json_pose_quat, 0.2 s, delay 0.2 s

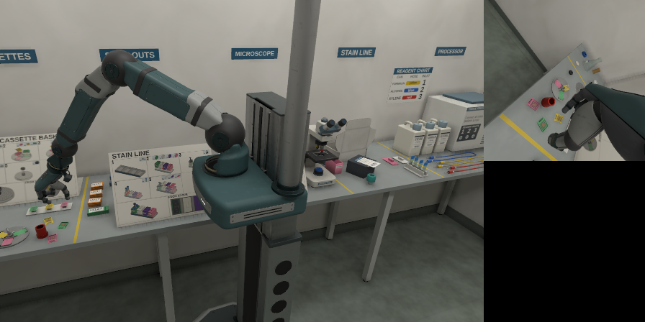R 588 -338 159, -20 -26 -95, 98 -11 -17, 31, tips 15 15 124, 15 78 126, 6 44 74. Base. Camera 326 797 796, -34 -84 -43, -93 36 3
{"arm": {"position": [0.588, -0.338, 0.159], "rotation": [0.029, 0.727, 0.666, -0.161], "gripper": 0.031, "thumb": [0.015, 0.015, 0.124], "index": [0.015, 0.078, 0.126], "middle": [0.006, 0.044, 0.074]}, "base": [0.000, 0.000, 0.000]}

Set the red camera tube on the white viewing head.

{"arm": {"position": [0.634, -0.348, 0.126], "rotation": [0.016, 0.815, 0.574, -0.076], "middle": [0.006, 0.044, 0.073]}}
